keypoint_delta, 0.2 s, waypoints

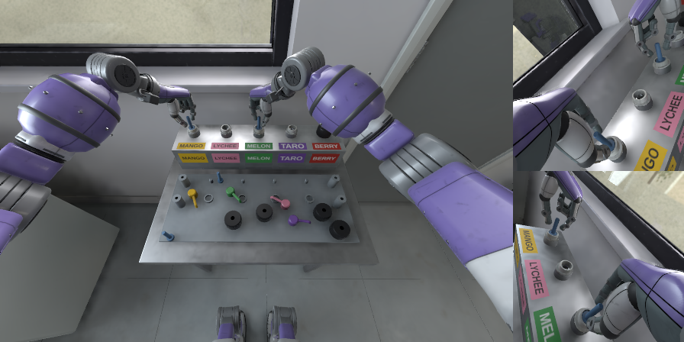R 9 378 464, -5 100 1, -64 -4 76, 11, tips 15 29 124, 15 65 125, 6 44 66, -10 42 59. L -219 378 464, 4 100 2, -50 4 -87, 9, tips 15 -30 124, 15 -65 125, 7 -44 66, -10 -41 59. Base. Head 0 55. Camera 546, 0 82 57, 100 0 0

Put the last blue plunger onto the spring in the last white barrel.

R500500500503500496497500503t500498500i500501500m500500505r500499505 L500500500498500496502500504t500502500i500498500m499500506r500501506 B500500500 E500500
